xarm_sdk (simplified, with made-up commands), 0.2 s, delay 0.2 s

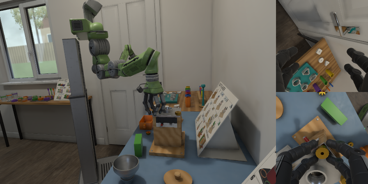R 291 -681 195, 2 -1 -100, -43 90 -1, 16, tips 18 -16 147, 18 16 147, -18 16 146, -18 -16 147. L 512 429 328, 52 28 -81, 72 38 59, 98, tips 19 57 147, 18 -57 147, -18 -57 147, -18 57 147. Base. Camera 49 -1425 466, 21 95 -21, 97 -24 -8
right.set_servo_cartesian([291.1, -681.2, 194.5, -179.3, 0.7, -154.3])
right.set_gripper_position(110)
right.move_thumb(18.3, -16.4, 146.8)
right.move_index(18.4, 15.8, 146.6)
right.move_middle(-18.4, 16.0, 146.4)
right.move_ring(-18.4, -15.9, 146.5)
left.set_servo_cartesian([512.4, 429.1, 328.5, 144.1, 0.0, 118.0])
left.set_gripper_position(659)
left.move_thumb(18.8, 57.0, 146.6)
left.move_index(18.4, -56.7, 146.9)
left.move_middle(-18.4, -56.6, 147.0)
left.move_ring(-18.4, 56.7, 146.7)
base.move(0.0, 0.0, 0.0)

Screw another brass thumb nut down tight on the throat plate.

right.set_servo_cartesian([291.4, -681.1, 194.8, -179.4, -0.2, -97.3])
right.set_gripper_position(28)
right.move_thumb(18.3, -9.1, 146.8)
right.move_index(18.4, 9.6, 146.6)
right.move_middle(-18.4, 11.0, 146.4)
right.move_ring(-18.4, -9.9, 146.6)
left.set_servo_cartesian([512.5, 429.1, 328.5, 144.0, 0.0, 118.0])
left.set_gripper_position(661)
left.move_thumb(18.8, 57.1, 146.5)
left.move_index(18.4, -57.1, 146.9)
left.move_middle(-18.4, -56.9, 147.0)
left.move_ring(-18.4, 57.0, 146.7)
base.move(0.0, -0.1, 0.0)
